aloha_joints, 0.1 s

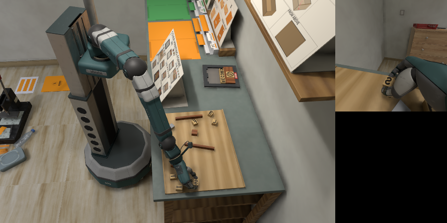R joints 40 79 67 -17 53, 652 -455 29, 61 11 -78, 18 -98 0, 18, tips 15 24 124, 15 69 125, 6 43 74. Torso joints 786. Base. Camera 642 -982 1172, -15 62 -77, 97 24 0
[0.704, 1.379, 1.171, -0.301, 0.923, 0.19, 0.015, 0.024, 0.124, 0.015, 0.069, 0.125, 0.006, 0.043, 0.074, 0.786, 0.000, 0.000, 0.000]

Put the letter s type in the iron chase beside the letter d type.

[0.703, 1.379, 1.171, -0.301, 0.923, 0.12, 0.015, 0.027, 0.124, 0.015, 0.065, 0.125, 0.006, 0.043, 0.075, 0.786, 0.000, 0.000, 0.000]
